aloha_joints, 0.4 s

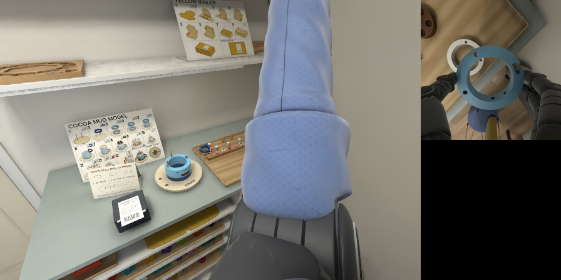R joints -21 135 -90 93 27 33 -83, 122 -1055 165, 2 -9 -100, -98 -17 0, 123, tips 0 -76 177, 15 70 178, -15 70 179. Torso joints 725. Base. Head -60 32. Camera 97 -88 663, 43 -73 -53, -86 -51 0
[-0.367, 2.364, -1.572, 1.630, 0.464, 0.580, -1.441, 0.81, 0.000, -0.076, 0.177, 0.015, 0.070, 0.178, -0.015, 0.070, 0.179, 0.725, 0.000, 0.000, 0.000, -1.040, 0.553]

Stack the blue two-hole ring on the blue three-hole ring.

[-0.368, 2.374, -1.574, 1.642, 0.464, 0.576, -1.441, 0.71, 0.000, -0.043, 0.178, 0.015, 0.045, 0.179, -0.015, 0.044, 0.179, 0.725, -0.004, 0.028, 0.073, -1.040, 0.553]
